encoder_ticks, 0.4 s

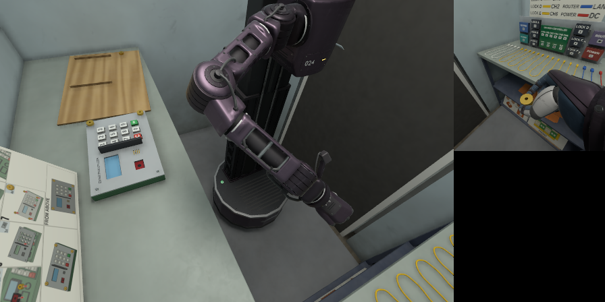R joints 82 65 -108 96 126 -22 -1, 504 -190 986, -14 59 -79, 97 23 -1, 10, tips 13 24 104, 13 56 105, 6 37 54, -9 36 48, -18 35 44. Torso joints 754. Base. Camera 578 -601 1501, -54 35 -77, 47 88 7
2979,2785,819,3140,3479,1801,2040,10,13,24,104,13,56,105,6,37,54,-9,36,48,-18,35,44,754,0,0,2048

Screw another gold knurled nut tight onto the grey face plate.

2983,2784,815,3143,3474,1803,2046,0,14,32,102,14,48,103,6,37,55,-8,35,48,-18,34,44,754,-28,-68,1890
